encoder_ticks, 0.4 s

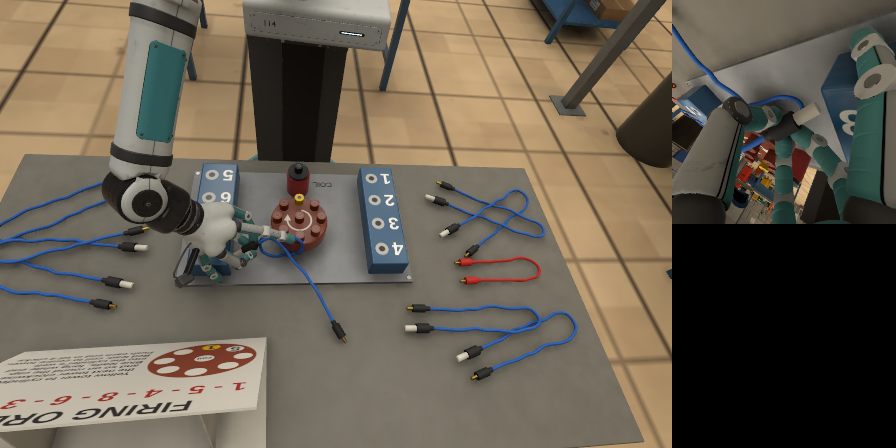R joints 17 61 78 31 66 127, 619 -45 879, -16 55 -82, -96 -29 0, 15, tips 0 -17 145, 89 -29 145, 8 12 145, -9 12 145, -89 -29 145. Torso joints 755. Base. Camera 975 58 1537, -54 9 -84, -2 99 12
2242,2737,2932,2406,2804,3490,15,0,-17,145,89,-29,145,8,12,145,-9,12,145,-89,-29,145,755,0,0,2048

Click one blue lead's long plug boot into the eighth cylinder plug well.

2252,2746,2917,2400,2812,3488,1,0,9,128,89,-29,145,3,-8,133,-3,-7,133,-90,-29,145,755,0,0,2048
